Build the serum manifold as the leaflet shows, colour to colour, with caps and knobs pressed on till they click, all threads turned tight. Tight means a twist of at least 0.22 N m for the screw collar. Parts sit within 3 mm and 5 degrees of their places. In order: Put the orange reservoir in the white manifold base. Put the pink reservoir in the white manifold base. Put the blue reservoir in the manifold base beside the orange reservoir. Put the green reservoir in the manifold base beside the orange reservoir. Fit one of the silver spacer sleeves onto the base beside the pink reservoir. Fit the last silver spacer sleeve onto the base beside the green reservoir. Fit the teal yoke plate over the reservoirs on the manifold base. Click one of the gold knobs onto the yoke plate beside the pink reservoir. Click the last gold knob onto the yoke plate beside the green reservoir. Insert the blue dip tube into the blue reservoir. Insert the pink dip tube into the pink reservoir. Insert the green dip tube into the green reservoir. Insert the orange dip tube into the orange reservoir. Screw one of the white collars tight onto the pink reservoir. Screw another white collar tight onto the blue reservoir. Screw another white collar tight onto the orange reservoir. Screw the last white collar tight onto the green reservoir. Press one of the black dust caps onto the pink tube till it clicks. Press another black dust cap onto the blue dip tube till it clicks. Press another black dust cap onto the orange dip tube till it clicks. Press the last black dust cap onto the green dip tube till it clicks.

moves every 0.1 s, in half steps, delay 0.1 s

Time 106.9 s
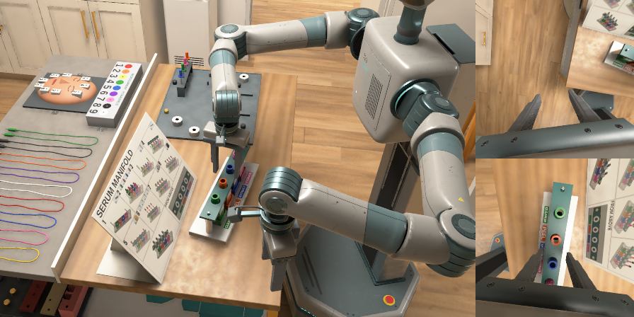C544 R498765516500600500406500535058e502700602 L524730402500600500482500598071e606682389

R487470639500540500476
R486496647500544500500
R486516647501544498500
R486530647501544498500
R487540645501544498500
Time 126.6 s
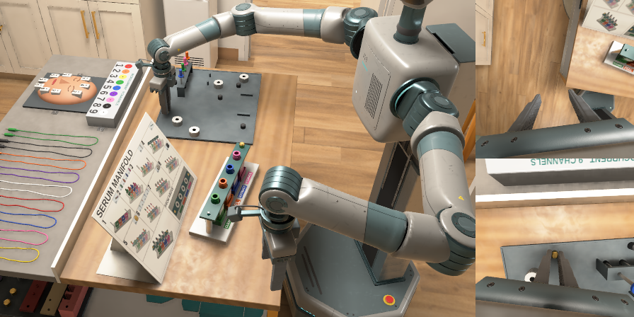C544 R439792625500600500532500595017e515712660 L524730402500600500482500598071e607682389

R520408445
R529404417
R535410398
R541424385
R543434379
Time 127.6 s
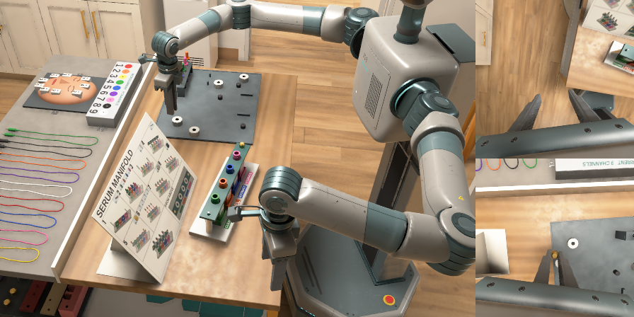C544 R450765589500600500532500595017e509700650 L524730402500600500482500598071e607682389

R548470366
R548474366
R548476366
R548478366
R547480368
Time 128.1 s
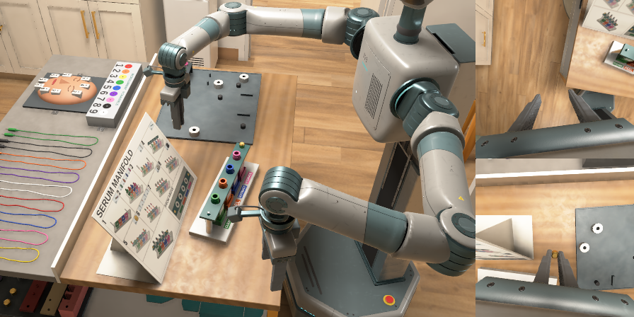C544 R459760562500600500532500595017e504698634 L525730402500600500482500598071e607682389

R548482366
R548486366
R548488366497500501500
R548488366
R548490366
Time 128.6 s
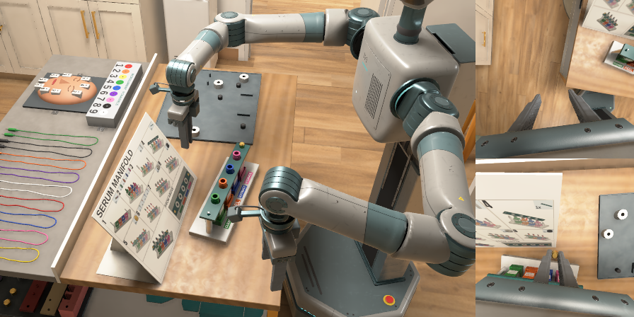C544 R468757535500600500532499595017e501697612 L525730402500600500482500598071e607682389

R548490364
R548492364
R548494364
R548496366
R548500366
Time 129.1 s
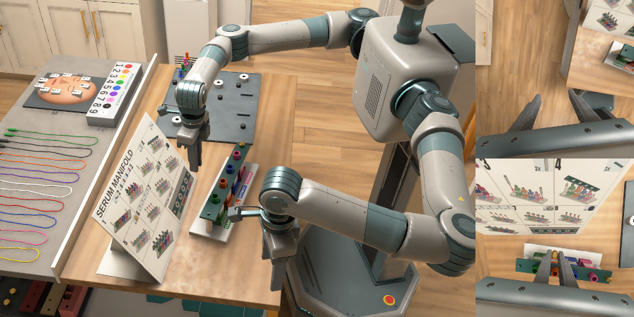C544 R475755510500600500532500595017e504695588 L525730402500600500482500598071e607682389

R546504372
R543506381
R535508406
R525508435
R516506465
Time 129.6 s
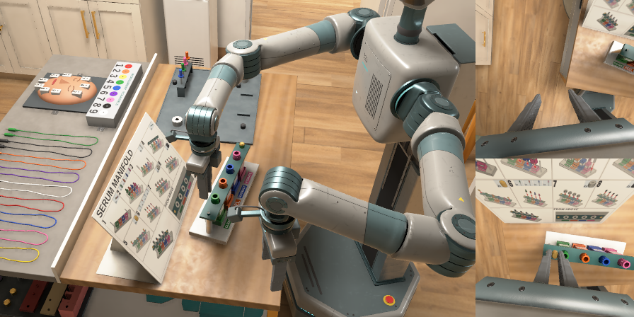C544 R484756482500600500532500595017e513694563 L525730402500600500482500598071e606682389

R509504486
hold
hold
hold
hold
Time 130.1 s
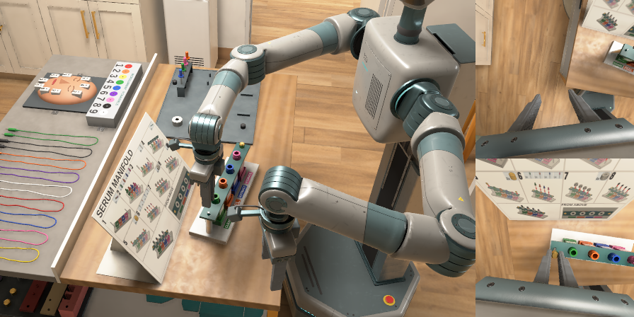C544 R486757477500600500532501595017e515694558 L524730402500600500482500598071e606682389

hold
hold
R503496505
hold
hold
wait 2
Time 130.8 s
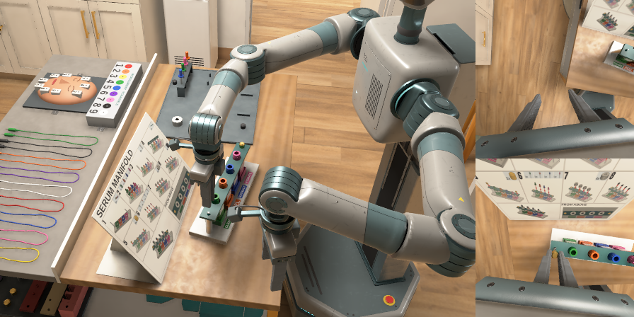C544 R486757477500600500532500595017e515694558 L525730402500600500482500598071e606682389

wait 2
R503514503
R503530503
R503546503
R501550503
R501542503500500500500
R501532503
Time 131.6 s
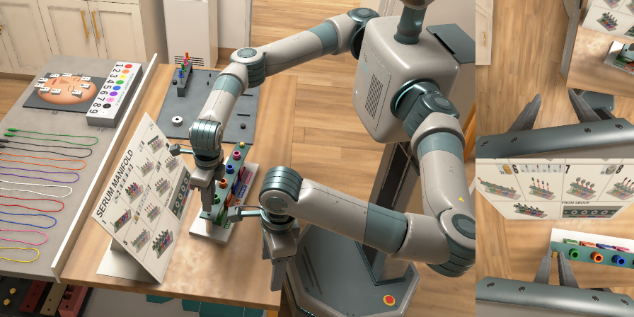C544 R486763477500600500532500595017e515698558 L525730402500600500482500598071e606682389

R503522503
R503518503
R503518503
R501518503
R501520503
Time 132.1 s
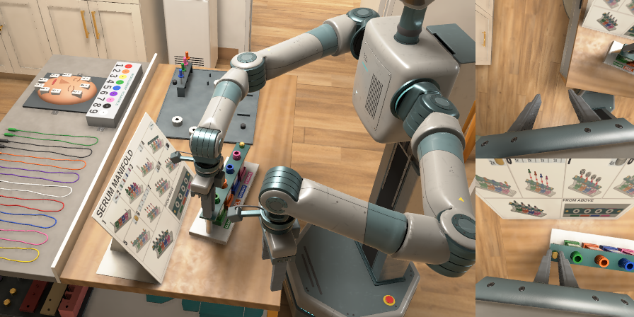C544 R486769477500600500532500595017e515701558 L525730402500600500482500598071e606682389

R501524503
R503524503
hold
hold
hold
